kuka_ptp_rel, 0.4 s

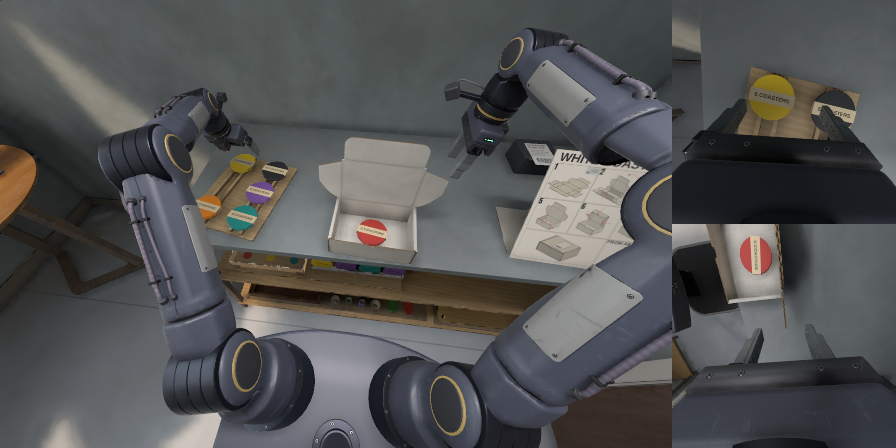R joints -2 26 8 67 -15 87 -76, 526 -211 250, 3 15 -99, 100 -7 2, 60. L joints 11 47 -14 52 2 53 -26, 686 410 105, 42 -3 -91, -6 -100 0, 106. Torso joints 412. Base. Head 7 54. Camera 46 9 636, 58 7 -81, 12 -99 0

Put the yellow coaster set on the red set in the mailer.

R: PTP_REL {A1 0.01, A2 -0.09, A3 0.00, A4 0.11, A5 0.01, A6 -0.04, A7 0.00}
L: PTP_REL {A1 2.55, A2 4.85, A3 0.84, A4 -4.48, A5 0.80, A6 -0.65, A7 -1.47}
